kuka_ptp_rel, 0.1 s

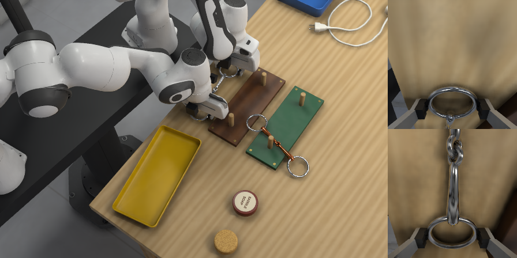R joints 44 46 17 96 -20 41 -32, 404 221 13, 1 0 -100, 97 23 1, 69. L joints 19 7 -21 165 66 13 -139, 363 413 14, 5 -17 -98, 96 29 0, 69. Camera 1076 -377 1418, -39 33 -86, 73 68 -7

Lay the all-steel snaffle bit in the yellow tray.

R: PTP_REL {A1 -0.05, A2 -0.48, A3 0.12, A4 0.23, A5 0.07, A6 0.23, A7 0.00}
R: GRIP(59.5)
L: PTP_REL {A1 0.52, A2 -1.35, A3 -0.52, A4 0.79, A5 -2.51, A6 -0.18, A7 2.46}
L: GRIP(59.3)
